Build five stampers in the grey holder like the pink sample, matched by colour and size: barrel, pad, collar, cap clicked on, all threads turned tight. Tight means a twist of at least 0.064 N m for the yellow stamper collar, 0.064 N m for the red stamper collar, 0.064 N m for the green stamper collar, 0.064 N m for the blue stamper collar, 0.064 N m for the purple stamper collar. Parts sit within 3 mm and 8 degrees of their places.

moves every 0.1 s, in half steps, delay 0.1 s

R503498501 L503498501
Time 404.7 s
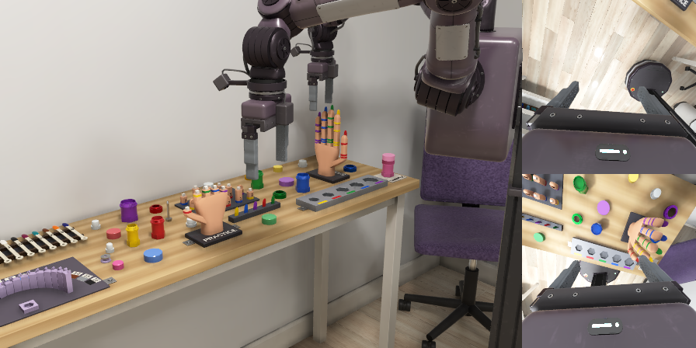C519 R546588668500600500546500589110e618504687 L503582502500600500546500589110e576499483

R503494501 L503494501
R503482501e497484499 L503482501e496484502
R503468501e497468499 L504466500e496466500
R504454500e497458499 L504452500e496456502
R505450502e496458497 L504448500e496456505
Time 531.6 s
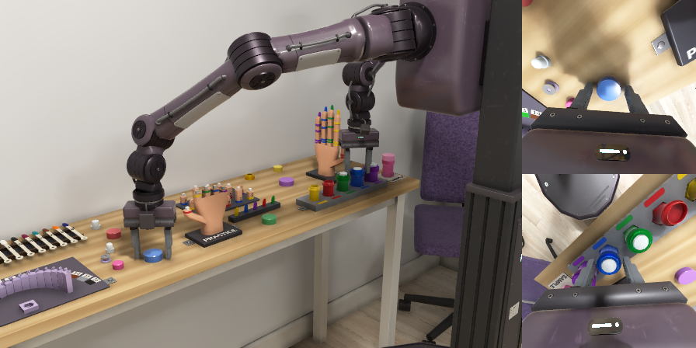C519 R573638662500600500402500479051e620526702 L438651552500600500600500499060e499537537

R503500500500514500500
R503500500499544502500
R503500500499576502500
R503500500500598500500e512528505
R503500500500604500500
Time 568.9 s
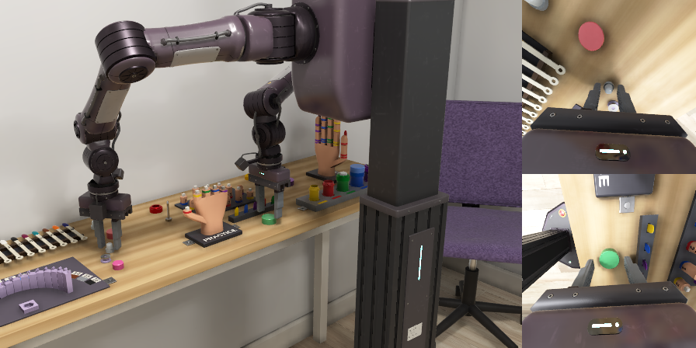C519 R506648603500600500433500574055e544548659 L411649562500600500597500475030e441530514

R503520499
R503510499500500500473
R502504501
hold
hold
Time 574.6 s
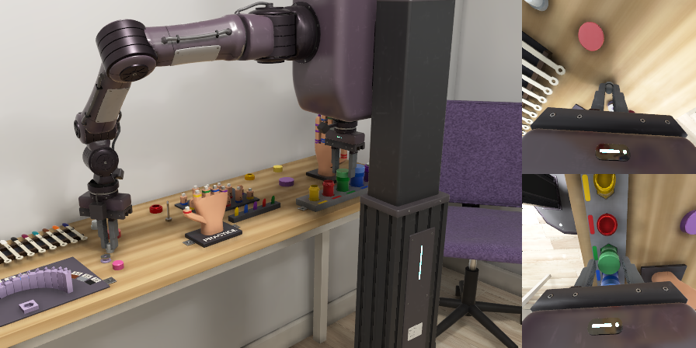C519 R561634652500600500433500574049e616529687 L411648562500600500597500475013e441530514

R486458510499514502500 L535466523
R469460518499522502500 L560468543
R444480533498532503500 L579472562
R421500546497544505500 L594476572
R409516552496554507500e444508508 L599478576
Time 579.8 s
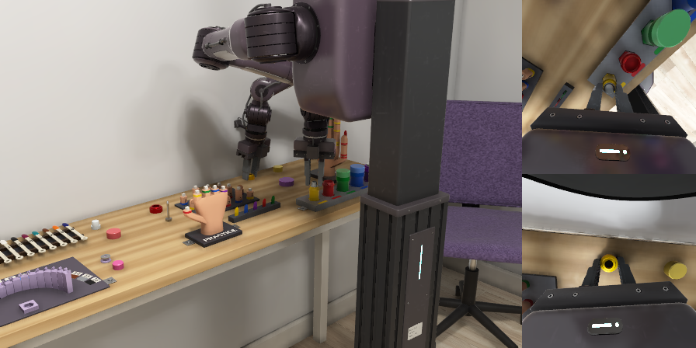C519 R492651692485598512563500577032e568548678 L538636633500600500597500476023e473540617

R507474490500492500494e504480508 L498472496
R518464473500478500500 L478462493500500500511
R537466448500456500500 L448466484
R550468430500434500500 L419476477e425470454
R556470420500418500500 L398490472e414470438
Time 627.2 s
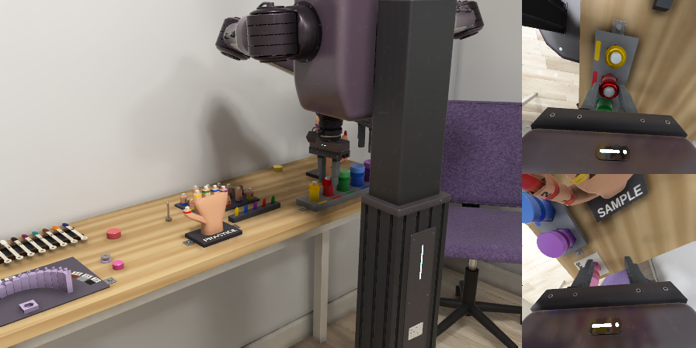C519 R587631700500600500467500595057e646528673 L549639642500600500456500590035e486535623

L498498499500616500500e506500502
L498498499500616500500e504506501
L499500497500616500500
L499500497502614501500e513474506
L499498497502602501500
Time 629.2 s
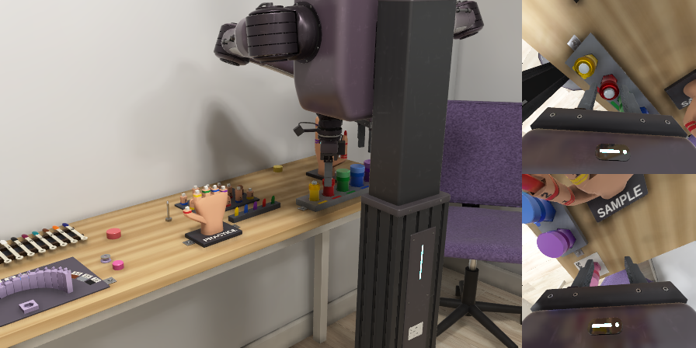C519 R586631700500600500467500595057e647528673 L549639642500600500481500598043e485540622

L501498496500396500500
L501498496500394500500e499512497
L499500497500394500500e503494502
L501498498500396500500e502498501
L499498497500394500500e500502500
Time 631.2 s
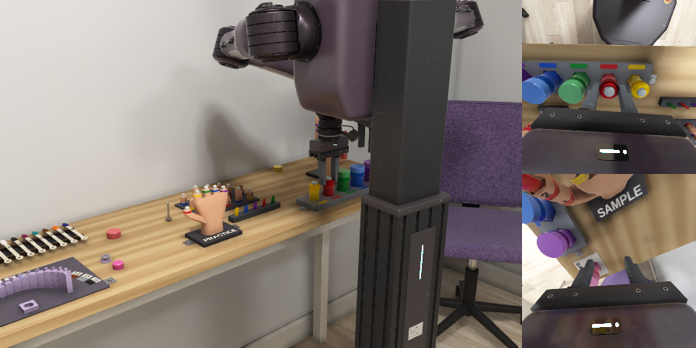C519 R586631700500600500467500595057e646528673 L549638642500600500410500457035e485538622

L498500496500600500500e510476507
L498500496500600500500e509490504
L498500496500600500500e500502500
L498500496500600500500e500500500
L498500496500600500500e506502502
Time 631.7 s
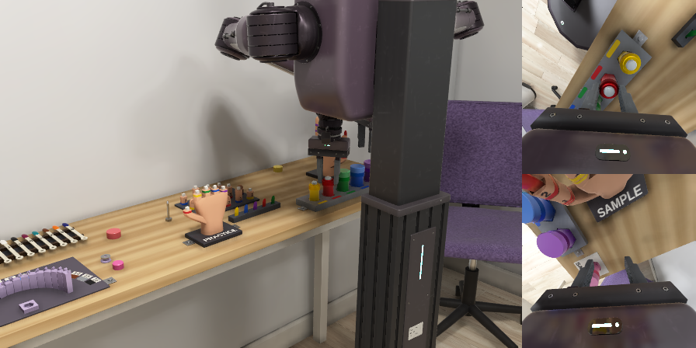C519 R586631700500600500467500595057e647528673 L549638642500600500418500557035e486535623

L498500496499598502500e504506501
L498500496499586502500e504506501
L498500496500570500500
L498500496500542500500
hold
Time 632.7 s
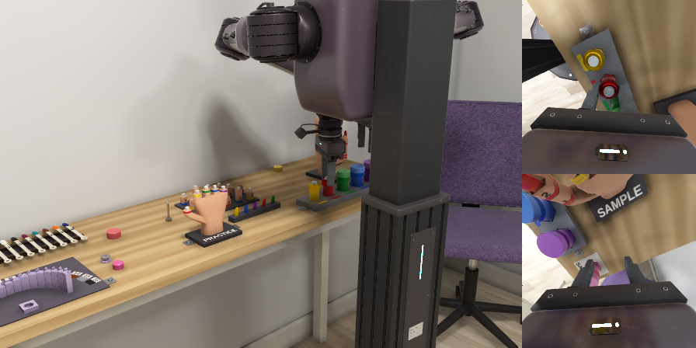C519 R586631700500600500467500595057e647528673 L549638642500600500493500600035e486535623

L498502496499540502500e503510499
L498502496498526499500
L499498497500494500500
L499498497502484501500
hold
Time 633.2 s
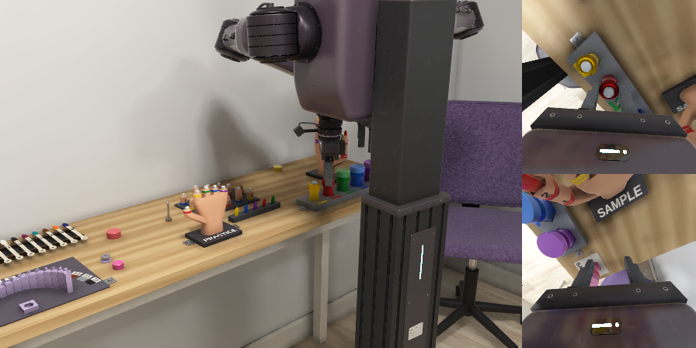C519 R586631700500600500467500595057e647528673 L549638642499600500501500600035e486536623

hold
hold
L499498497500530500500
L498498499500558500500e502494501
L499498497500568500500
L499498497500564500510
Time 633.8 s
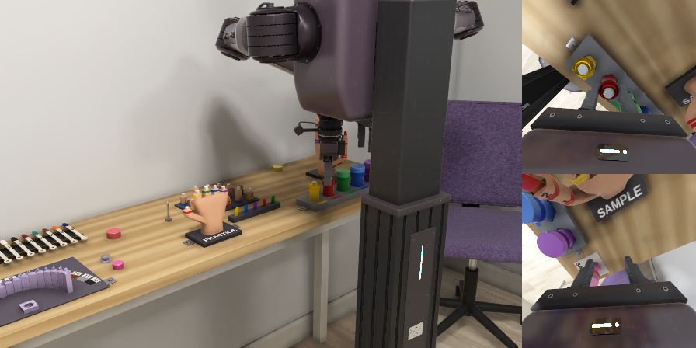C519 R586631700500600500467500595057e647528673 L549638642499600501534500594036e487534623

L501498496500540500509
L501498496500516500500
hold
hold
hold
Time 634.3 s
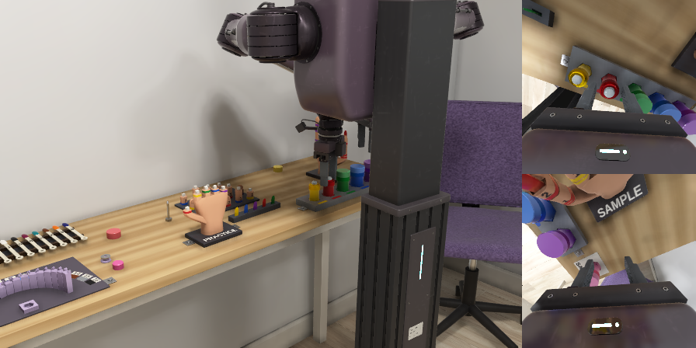C519 R586631700500600500467500595057e647528673 L549638642499600501551500586045e488532624

R497496501500502500491 L498496499
R489484512500506500500 L499478497501496498500
R478470529501512503500 L493460496501492498507
R464456550499526504500 L472456488500486500500
R450442568498538506500 L449462475500478500500
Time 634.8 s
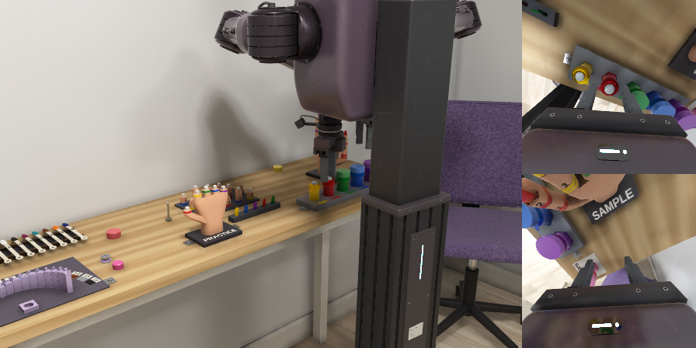C519 R582625707498600500478500598048e643527676 L546632641500600501546499589046e483529623

R442434576500550507500 L418476464500464500500
R438432579502558508500e447480529 L393492455500450500500
R434440569501558510500 L385500449500442500500
R429452556503554509500 L384502446500436500500
R422474530504550508500 L386504447500432500500
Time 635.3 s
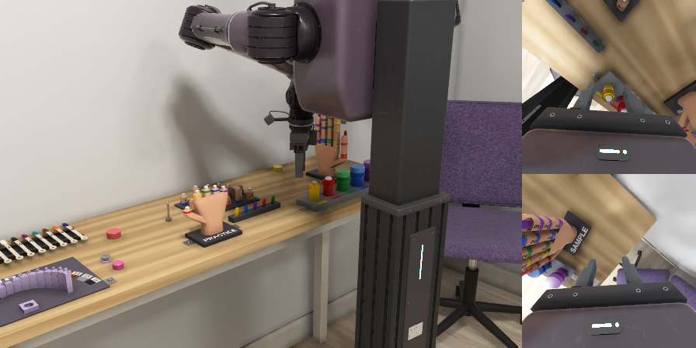C519 R566610726491600502525500597048e629523683 L521629631500600501506499600052e456527607

R412490501504548508500 L386504450500428500500
R400496476504550508500 L385504449498428499500
R394496458504550508500e436504517 L385502449498430499500
R393498448506540506500e430502515 L382504450499434502500
R399502446505526503500e422504513 L382504450499438502500
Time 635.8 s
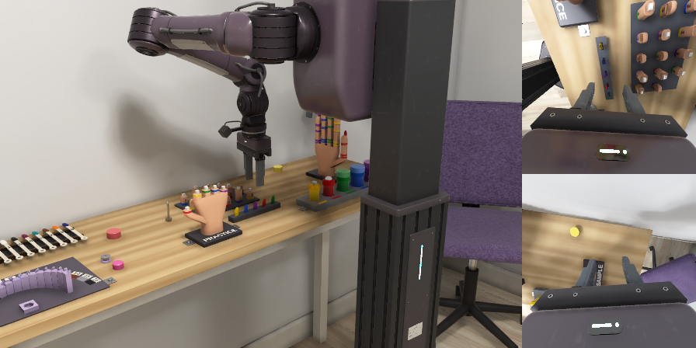C519 R536607721487598513568500574048e613524688 L486630616500600500437500577052e435526575

R414514452502514501500 L385504449500444500500
R429526462 L386502450502452501500
R448546470 L386502450501466503500
R462566477 L386502450499480502500
R480586487 L385502452
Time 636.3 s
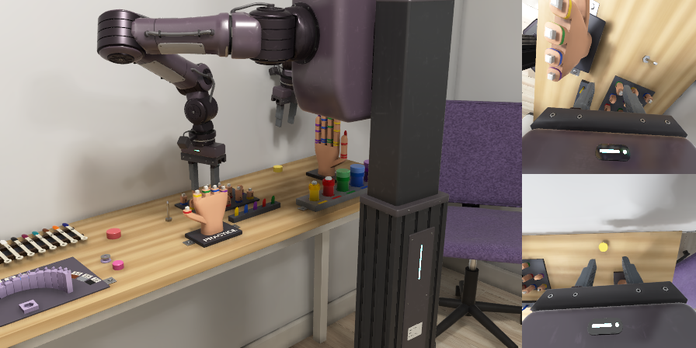C519 R519616712488598514572499569048e596530689 L457631604500600501412499548052e432526541

R493594496 L385504452500498500500
R501588498e478540493 L385504452
R503576499e481534492 L387502453
R504556501e487526494 L391506454
R504536498 L400514455
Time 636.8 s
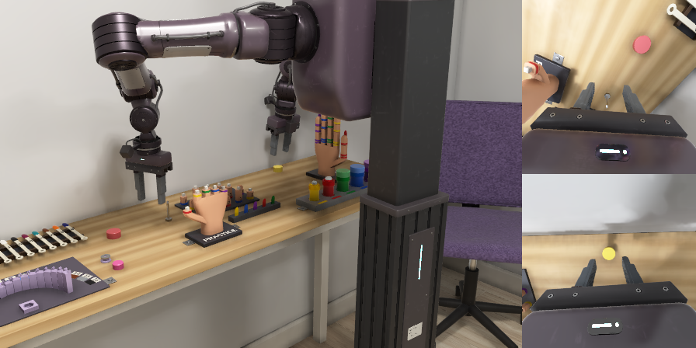C519 R517641711488598514572499569048e591540687 L422633589500600501411500546052e436527525

R503514499 L421528464
L445540475
L470540487
L489530495
L498514499
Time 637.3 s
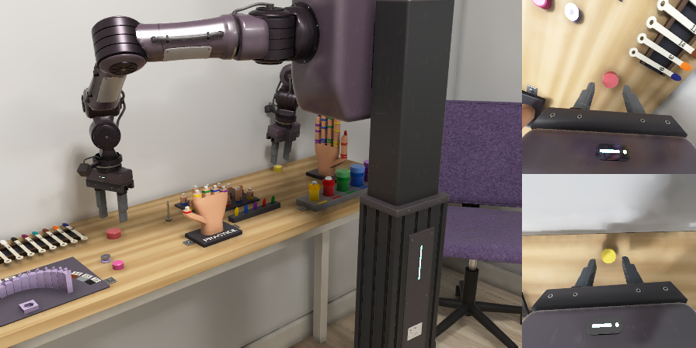C519 R517643711488598514572499569048e591541687 L408642583500600500411500546052e435529529

L503502499
hold
L503498499
hold
hold
R503500499 L504496501
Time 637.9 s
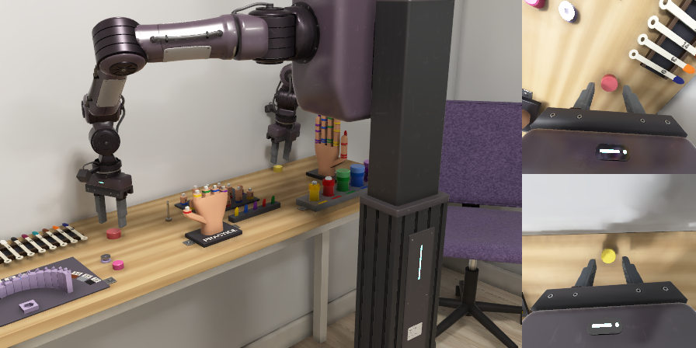C519 R517643711488598514572499569048e591541687 L408643583500600500411500546052e435529529

R504500501 L506496502
hold
hold
hold
R499510502 L502510501
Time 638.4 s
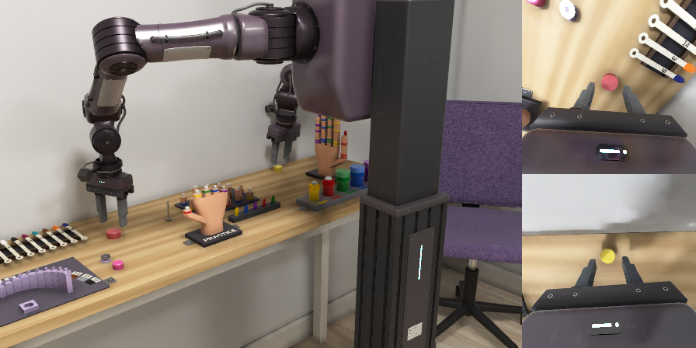C519 R517643711488598514572499569048e591541687 L408643583500600500411500546052e435529529

R496524502499500502500 L500524500
R496530502 L500530500
R498526503 L502526501
R499518502 L502518497
R500512500502500501472 L504510498
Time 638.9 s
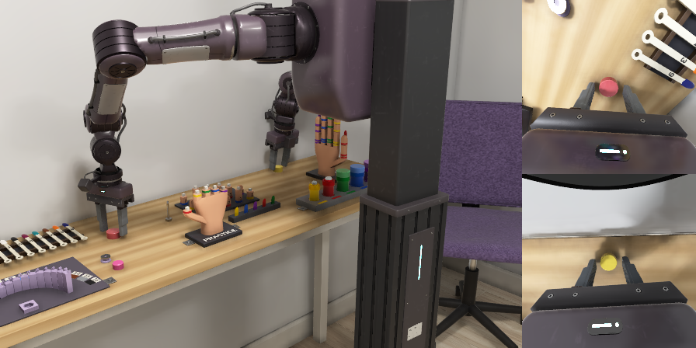C519 R515649712487598513572500569048e588545686 L408650584500600500411500546052e434531533

L504504498
R503500499
hold
hold
hold
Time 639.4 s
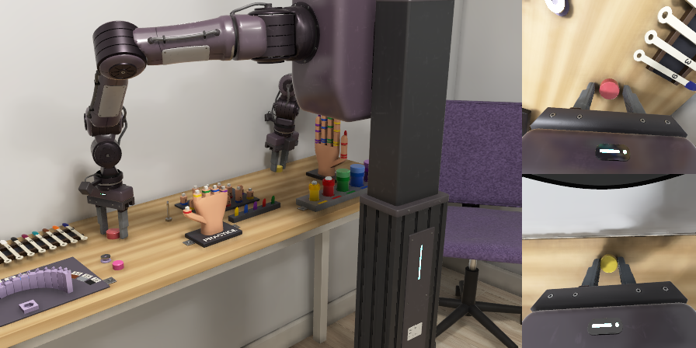C519 R515650712487598514572500569031e588546685 L408651583500600500411500546052e434531533

R504496498
R504484493499498502500
R506472487499496502500
R514468461500490500500
R520468434500482500500e530478508
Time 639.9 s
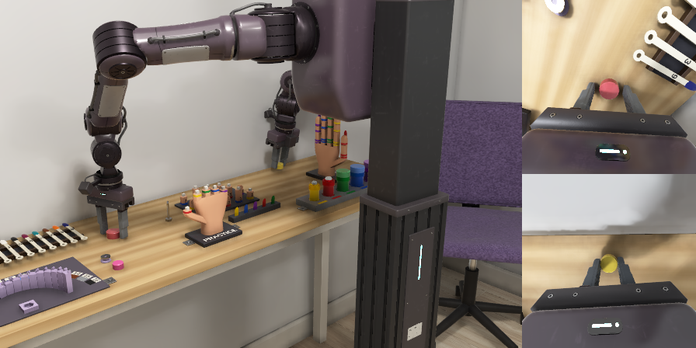C519 R517645706485598513568500574030e592543687 L408651584500600500411500546052e434531533

R526470411500474500500e536478507
R531474396500468500500e540482505
R533474390500464500500
R533476390498462499500
R533476390498458499500
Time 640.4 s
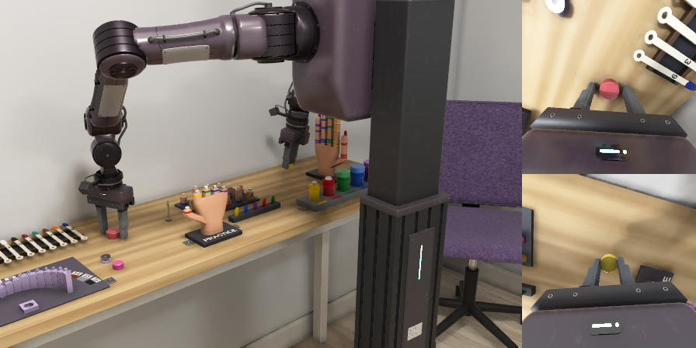C519 R524638680482598509544500590030e603538688 L408651583500600500411500546052e434531533

R533476390497458501500e512486501
R534476388499458502500
R533476390500460500500
R531476393498464499500
R529478399498468499500
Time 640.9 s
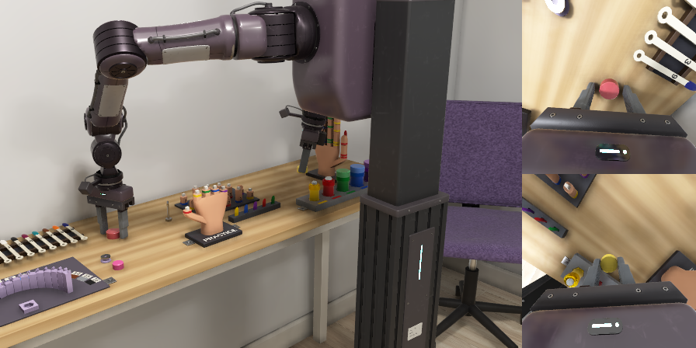C519 R533631650480598501507501600030e604537688 L408651583500600500411500546052e434531534

R526484414500476500500e469504499
R522490431500484500500e468502500
R516498451500490500500
R511504469500494500500
R507504486
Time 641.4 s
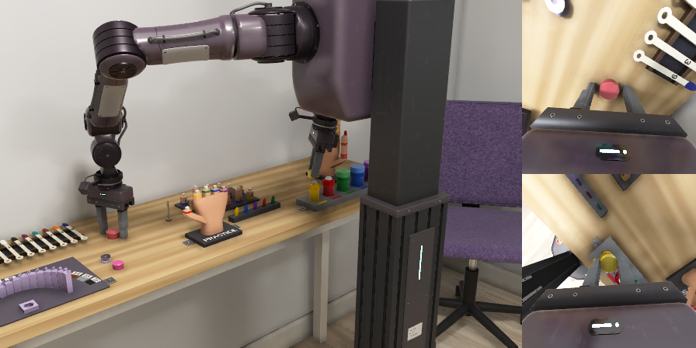C519 R538630633481598498491500600030e597539688 L408651583500600500411500546052e434531534

hold
R503500499497500501500
hold
hold
R502512501502500501500
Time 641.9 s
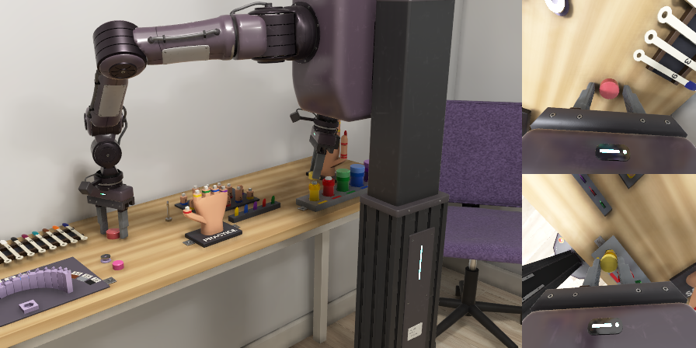C519 R538630632480598497491502600030e598539688 L408651584500600500411500546052e434531534

R503524502503500499500
R504522501
R503518499
R503518499502500501500
R503520499
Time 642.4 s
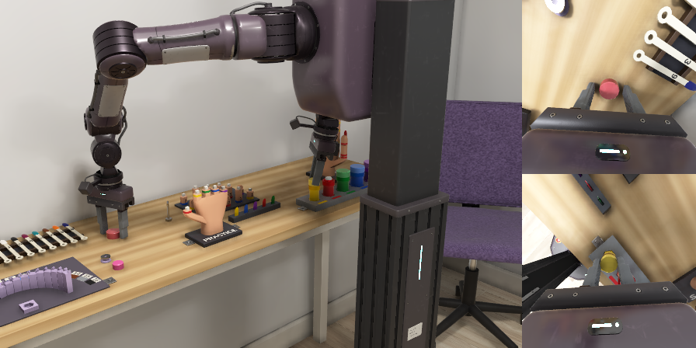C519 R538635633481598498491500600030e598542687 L408651583500600500411500546052e434531534

hold
hold
R504510501
R504502501501502498500
R504500501
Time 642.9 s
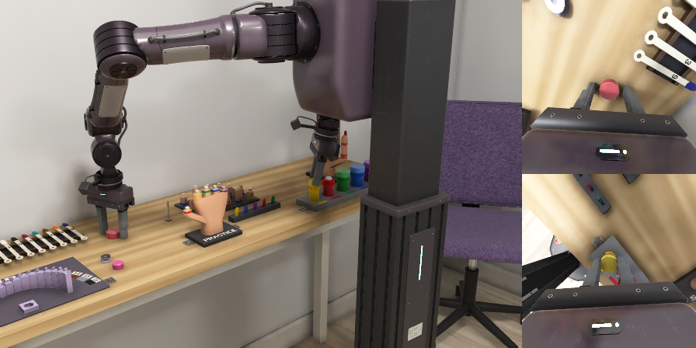C519 R538635633480598499491500600030e598542687 L408651583500600500411500546052e434531534

R504500501501500498500
L503496499
hold
R504500501501500498511 L503498499500500500472
L503498499
hold
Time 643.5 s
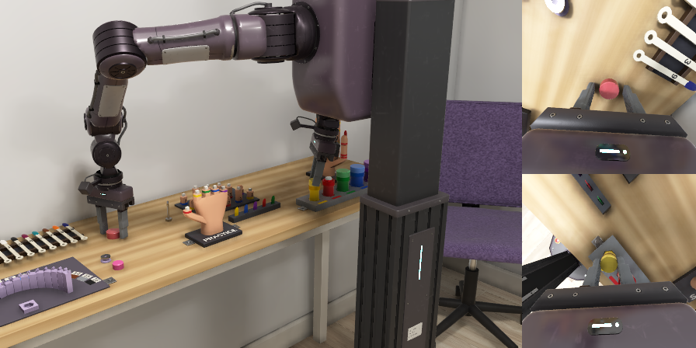C519 R538635633481598499491500600030e598542687 L408651584500600500411500546041e434531534

hold
R502500501
hold
R501496498 L501494498
R503480499 L503476499
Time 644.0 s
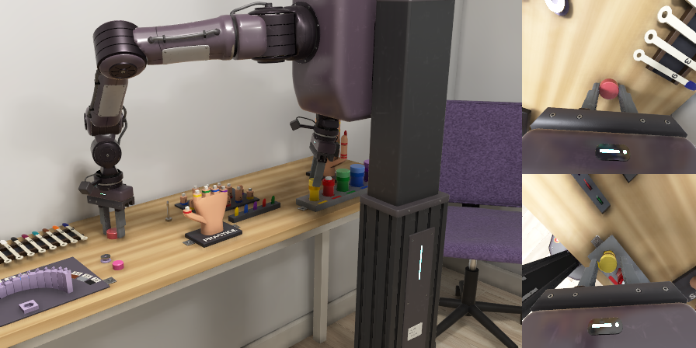C519 R538635633481598499491499600041e597542687 L408650583500600500411500546034e434531533

R499462504e492472502 L506456502
R489454519499500497500 L518438505
R479458539500500493500 L531430511
R466476561501500491500 L550438519
R453494581501500491500 L569454527
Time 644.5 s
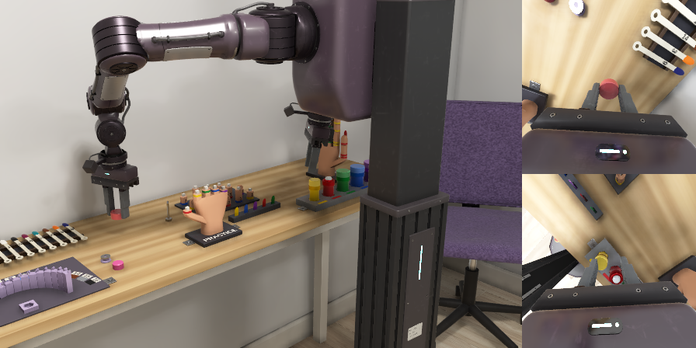C519 R533626641485599499491499600041e596534688 L414635586500600501411499546034e436528526

R446506591501500488500 L588470537
R445514596500500486500e455488496 L602482542
R445514593502500487500e448488494 L610490545
R449512586502500489500e446496490 L612492544
R458512573503500492500e452498489 L614492543
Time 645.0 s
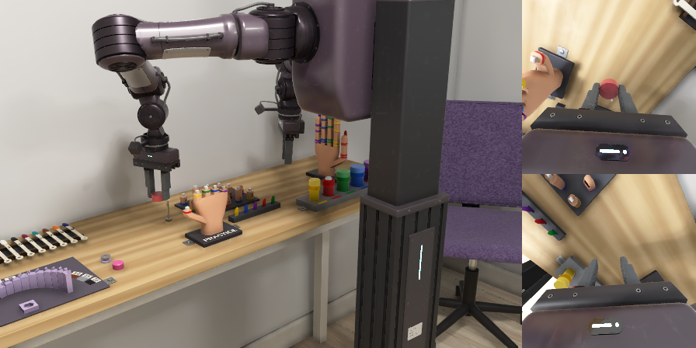C519 R517629667498600500491500600041e584532687 L441630598500600500411500546034e434527532

R467510560502500494500 L615490544
R477506542 L616490546e489498596
R485502526 L614490545e495496608
R496500514 L612490544
R501500503 L614490545
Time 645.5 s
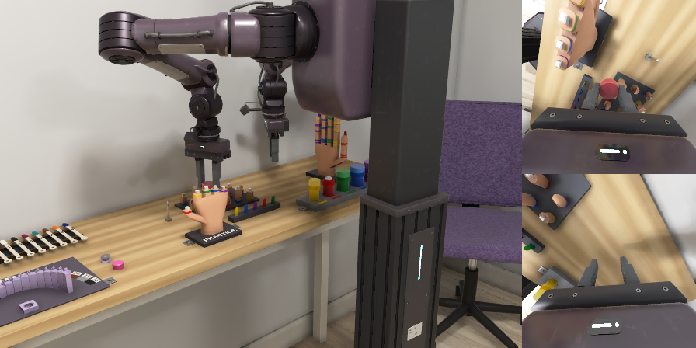C519 R511631677501600500491500600041e578531685 L476628612500600500411500547034e432527558

L614490545
L614492545
L614492545e550500627
L612490544498500499500e567484627
L612490544e577492615
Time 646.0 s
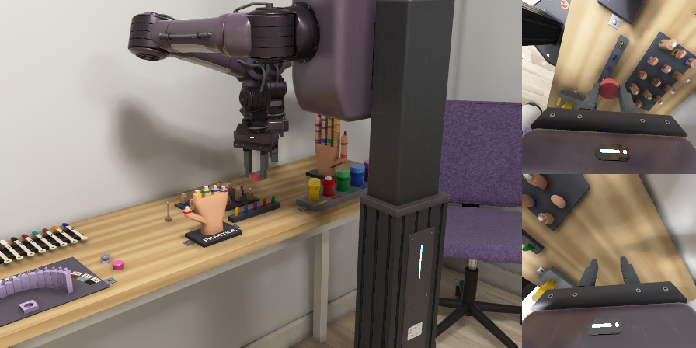C519 R511631677500600500491500600041e578532685 L503626623500600500411500546034e444528593

L614490545e585492603
L614492543e596488594
L612490544e598494580
L610494545e598504566
L603498540e594500554
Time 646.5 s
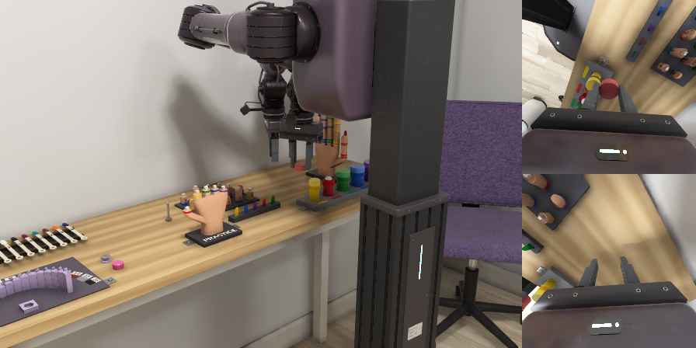C519 R511631677500600500491500600041e578532685 L534624636500600499411500546034e470527617

L585510531
L564522524
L537528513
L514526504
L503516499
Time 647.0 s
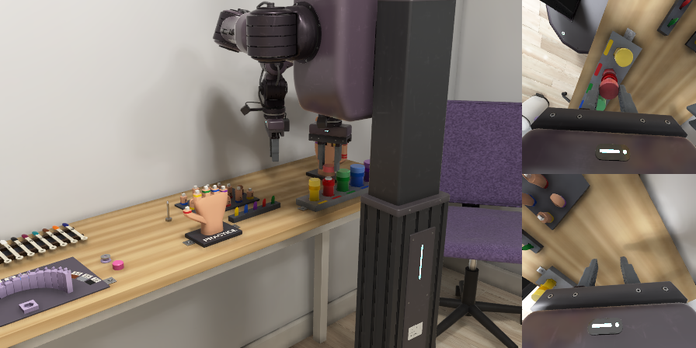C519 R511631677500600500491500600041e578532685 L550630642500600499411500546034e486531623

hold
L499498497
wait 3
L498500496
R498498496 L496500495
hold
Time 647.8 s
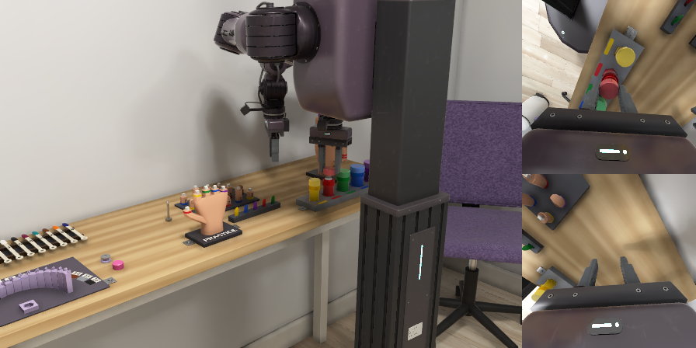C519 R511631677500600500491500600041e578532685 L550631642500600500411500546034e486531623

hold
hold
L498510499
L498522499
L498522499
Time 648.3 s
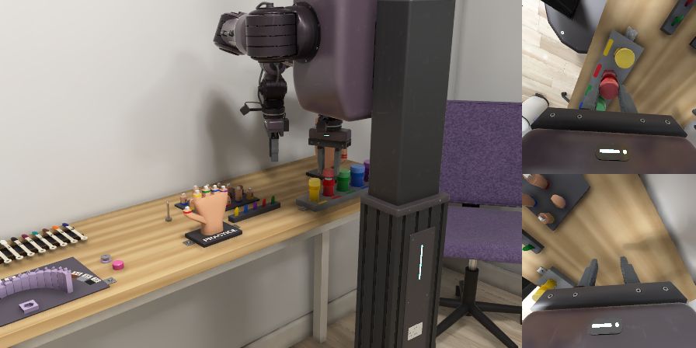C519 R511631677500600500491500600041e578532685 L549633642500600499411500546034e486532623

L499518497
L499518497502500501500
L499518497
R499500497 L499520497
L499518497
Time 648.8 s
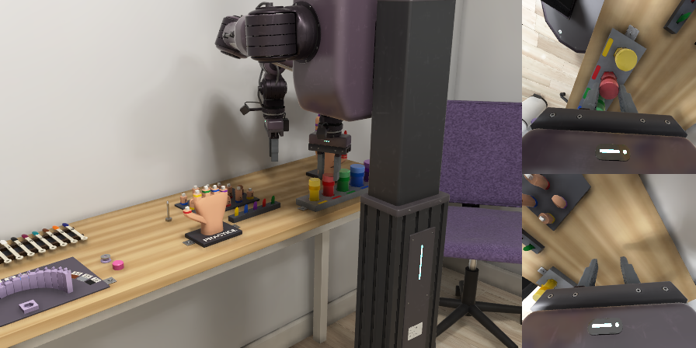C519 R511631677500600500491500600041e577532685 L549636642500600500411499546034e487534624

L499510497
L499502497
L499500497
hold
hold
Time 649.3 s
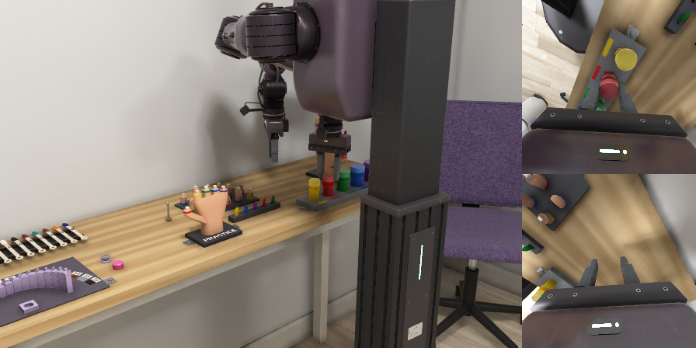C519 R511631677500600500491500600041e578532685 L549636642500600500411500546034e487534624

hold
L499500497500500500511
hold
hold
hold
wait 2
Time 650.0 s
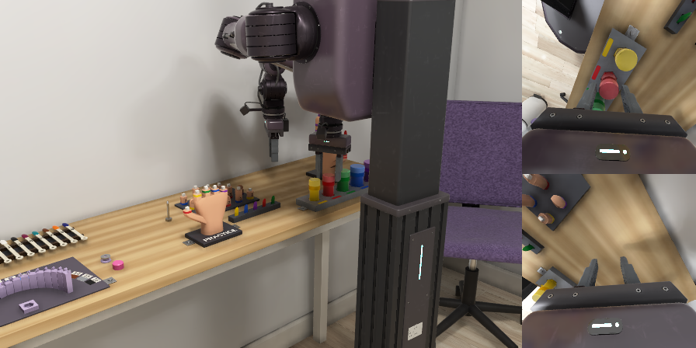C519 R511631677500600500491500600041e578532685 L549636642500600500411500546045e487534624

L499496497
L497480498
L489460498
L475440498
L460428499
L454430500e455446482
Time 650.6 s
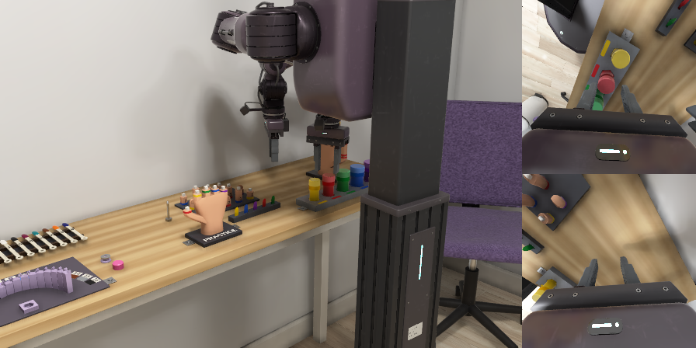C519 R511631677500600500491500600041e578532685 L544624643500600500411500546045e480526622

L460442499e462436482
L471458500e474450485
L481472499500500500500e483472489
L491486499
hold
